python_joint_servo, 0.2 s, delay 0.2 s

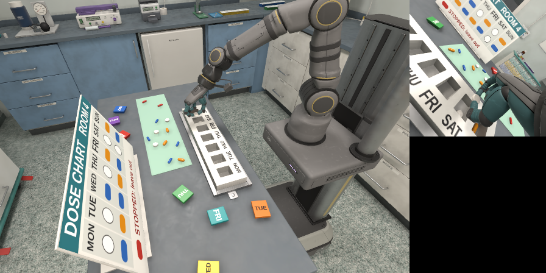R joints 24 6 -8 120 46 32 -73, 448 -146 54, 1 0 -100, 99 11 1, 6, tips 15 25 90, 15 50 92, 5 37 53. Torso joints 496. Base. Camera 607 486 536, -22 -71 -67, -95 31 -2
arm.servo_j([0.411, 0.096, -0.133, 2.098, 0.809, 0.552, -1.272])
arm.gripper.move(0.006)
arm.move_thumb(0.015, 0.025, 0.090)
arm.move_index(0.015, 0.050, 0.092)
arm.move_middle(0.005, 0.037, 0.053)
torso.move(0.496)
base.move(0.000, 0.000, 0.000)

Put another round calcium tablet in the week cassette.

arm.servo_j([0.441, 0.091, -0.128, 2.177, 0.903, 0.551, -1.449])
arm.gripper.move(0.000)
arm.move_thumb(0.015, 0.029, 0.089)
arm.move_index(0.016, 0.043, 0.088)
arm.move_middle(0.005, 0.037, 0.054)
